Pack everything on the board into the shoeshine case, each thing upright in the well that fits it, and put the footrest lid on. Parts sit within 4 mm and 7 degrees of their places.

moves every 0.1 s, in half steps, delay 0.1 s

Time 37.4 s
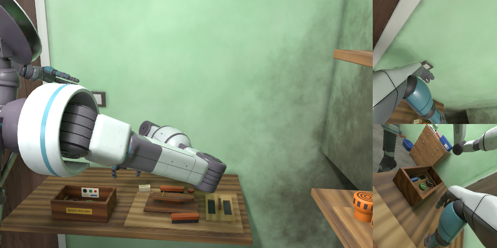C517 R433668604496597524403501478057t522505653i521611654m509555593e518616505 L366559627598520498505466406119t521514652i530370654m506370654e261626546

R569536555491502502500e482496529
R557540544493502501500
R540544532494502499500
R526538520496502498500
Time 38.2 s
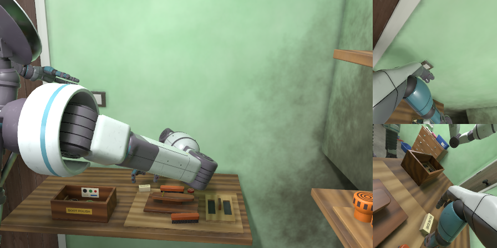C517 R451683617494599516402497480057t522505653i521611655m509555593e511618513 L366559627598520497505466406119t521514652i530370654m506370654e261626546

hold
hold
R500520503t500504500i500496500
R500538503498500501500t500508500i500493500
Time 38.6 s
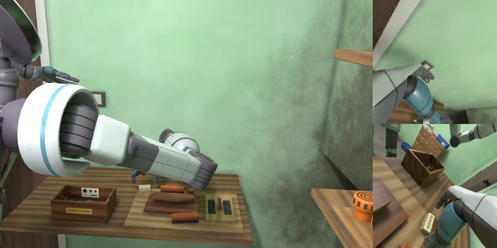C517 R451683617495599516402498480057t522505653i521611655m509555593e511618513 L366559627598520497504466406119t521513652i530370654m506370654e261626546

R498540501t500511500i500490500
R500524503t500511500i500489500
R498512501t499511500i500489500
R500506500t500510500i501489500
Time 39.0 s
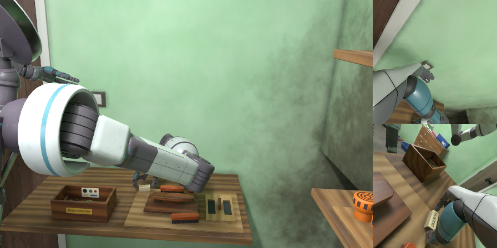C517 R451690618494599515402497480039t522517653i521598655m509555593e509620514 L366559627598520497505466406119t521514652i530370654m506370654e261626546

Rt500509500i501489500
Rt500499500i500498500
Rt501504499i501494499m500500497
Rt501510498i501489498m500499496
Rt501513498i502488498
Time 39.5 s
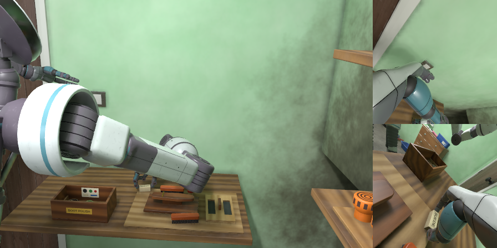C517 R451690618494599515402497480033t521520653i522593655m509555592e509621514 L366559627598520497505466406119t521513652i530370654m506370654e261626546

R499498498t501515498i502485498m500500496
R498488497m500500496
R492476493m500500496
R481460485503502500500t501515498m500500496e520484487
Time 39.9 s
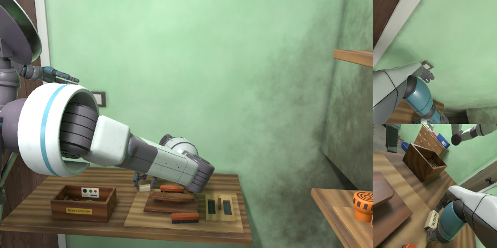C517 R451689618494599515402497480031t522521653i522591655m509554587e509621513 L366560627598520497504466406119t521513652i530370654m506370654e261626546

R466450473503504500500e527482479
R449442461503506500500m500500496
R437442448504508499500
R427444443507508499500m500501497
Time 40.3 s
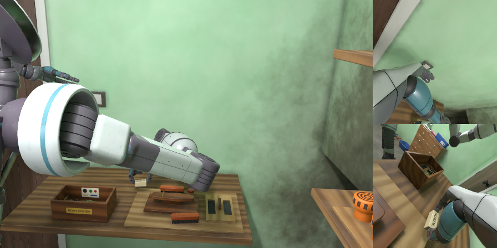C517 R445680613495598517401498483031t522522653i522591655m509554583e514617510 L366559627598520497504466406119t521513652i530370654m506370654e261626546

R425448439508508501500
R422454439507506502500
R421458438505506503500
R421462438502508506500e512498486
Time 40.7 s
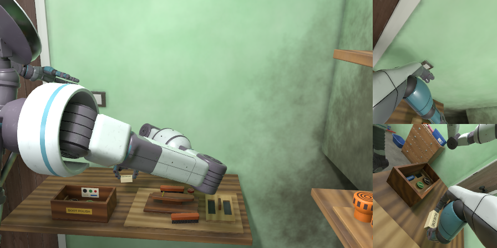C517 R429669601497597523401500489031t522522653i522591655m509555580e519616503 L366559627598520497504466406119t521513652i530370654m506370654e261626546

R420464436501508507500
R420466436496506508500
R418470437493506508500
R418474437489506509500
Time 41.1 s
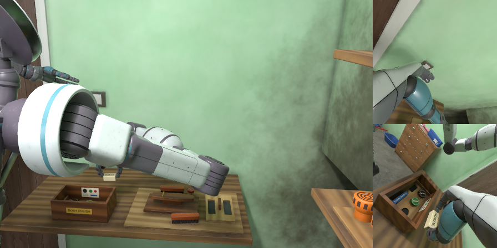C517 R412661588495597524400497494031t522522653i522591655m509555580e520617501 L366559627598520497504466406119t521514652i530370654m506370654e261626546

R418478437487504510500
R418484437483504511500
R416492438482506509500
R420504440482506509500
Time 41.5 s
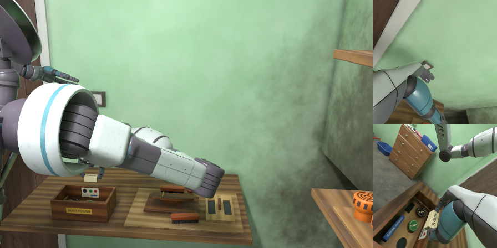C517 R395657574490598516400490499031t522522653i522591655m509555580e516621504 L366559627598520497504466406119t521513652i530370654m506370654e261626546

R427514445483504508500e470528511
R444528457488502507500e475526504
R461536470492502503500
R481538482
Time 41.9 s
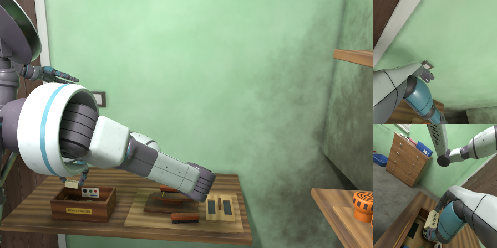C517 R380659563486599505401486504031t522522653i522591655m509555580e510626507 L366559627598520497504466406119t521514652i530370654m506370654e261626546

R492528493
R499514498
hold
R500500500
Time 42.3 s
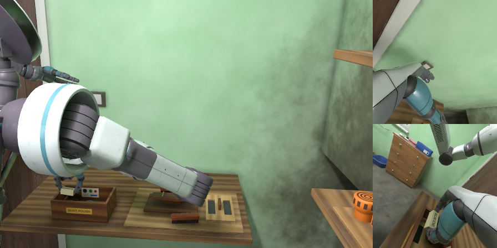C517 R377665560485599503401485505031t522522653i522591655m509555580e508630505 L366559627598520497504466406119t521513652i530370654m506370654e261626546

hold
R500502500
R501514502
R500528503500502503500
R500548503
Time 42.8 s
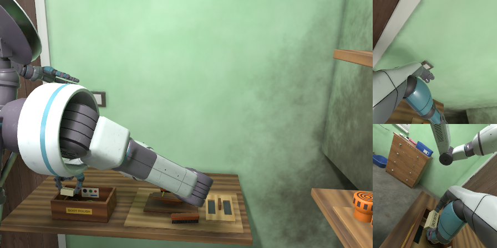C517 R377666560485599504401485505031t522522653i522591655m509555580e508630505 L366559627598520497504466406119t521513652i530370654m506370654e261626546

R501560504501502502500
R501564502
R501558502
R500546500
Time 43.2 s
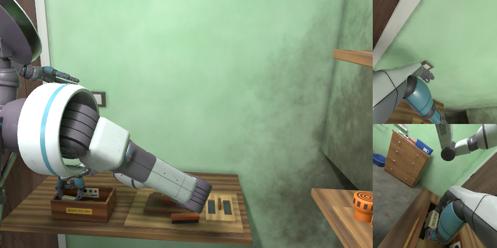C517 R377677561484599504401484506031t522522653i522591655m509555580e507635501 L366560627598520497505466406119t521514652i530370654m506370654e261626546

R500534500
R500522500
R501516502
R502510503
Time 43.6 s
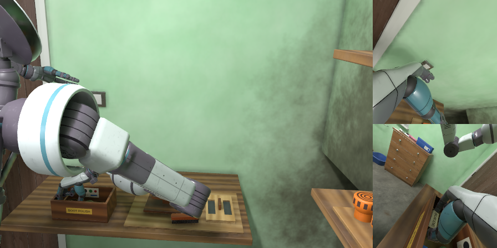C517 R377685561484599504402484506031t522522653i522591655m509555580e506637499 L366559627598520497505466406119t521514652i530370654m506370654e261626546

R504508502502502499500
R503506498508502497500
R501508494515502496500
R499508493519502495500
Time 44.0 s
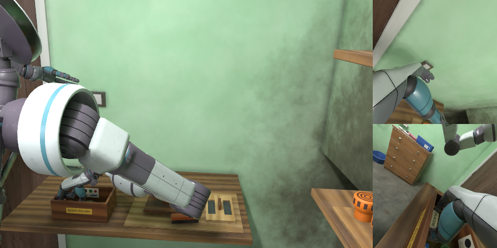C517 R378687561485599506401485506031t522522653i522591655m509555580e506638498 L366560627598520497505466406119t521514652i530370654m506370654e261626546

R498508491519502495500
R498504494512502496500
hold
hold
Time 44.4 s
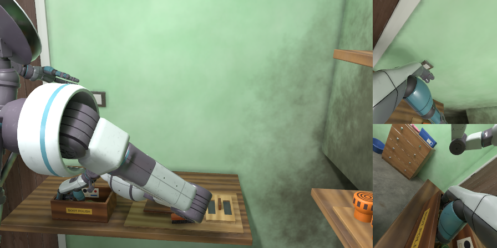C517 R378688560488598518401487506031t521522653i522591655m509555580e507639494 L366559627598520497504466406119t521514652i530370654m506370654e261626546

hold
R500504500t501511499i501489498m500500499
Rt500504500i500496500
R501504502t500499500i500501500m500500501
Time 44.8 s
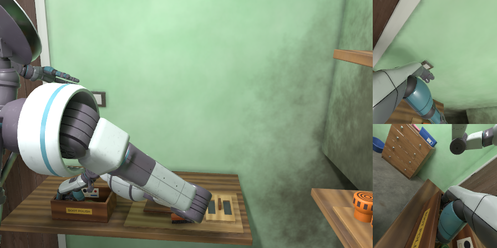C517 R378688560489598518401488506031t521522653i522592655m509555579e507639494 L366559627598520497504466406119t521514652i530370654m506370654e261626546

Rm500500501
Rt500498500
R503504500i500499500
Rt500495500i500501500
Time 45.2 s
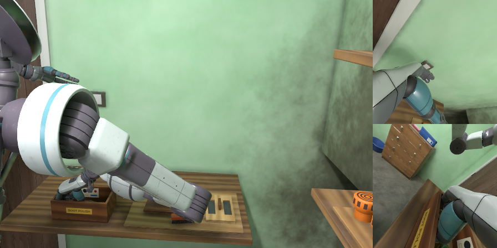C517 R378688560489598518401488506033t521521653i522594655m509555580e507639495 L366560627598520497505466406119t521513652i530370654m506370654e261626546

R503500500t500491500i500506499m500499504
R503490500t501490500i500506499m500500507
R503476500t501491500i500506499m500499509
R504454502t500498500i499505500m500500507
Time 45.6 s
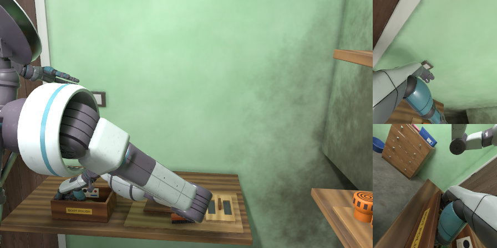C517 R378687560489598518401488506042t521514653i522599654m509555585e507639494 L367560627598520497504466406119t521513652i530370654m506370654e261626546

R508436504t500502500m500500505
R512418506t500504500i500499500m500500503
R520412510
R546428520500508500500i500497500m500500501
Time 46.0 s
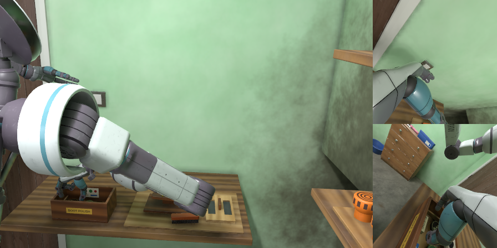C517 R380673561489598518401487506043t522515653i521602654m509554592e509634497 L366559627598520497504466406119t521513652i530370654m506370654e261626546

R573452529502516499500e549454482
R593476534502520499500e556454461
R598486538502522499500e553458454
R601494538503524498500
